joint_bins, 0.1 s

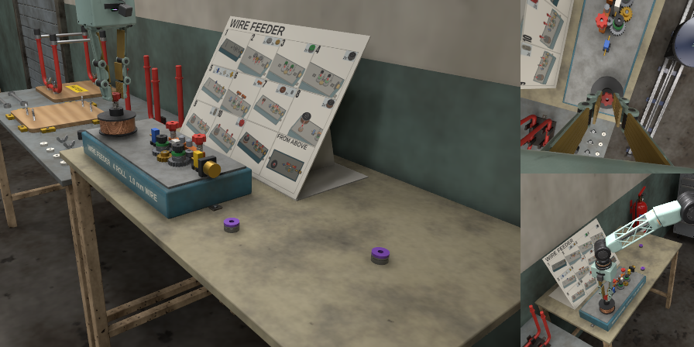R joints -38 52 68 0 60 -60, 795 598 1011, 0 0 -100, -99 -14 0, 28. Torso joints 157. Base. Camera 309 -644 1308, 57 73 -38, 79 -61 1

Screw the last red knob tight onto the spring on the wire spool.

128 128 128 128 128 159 1 128 128 128 128
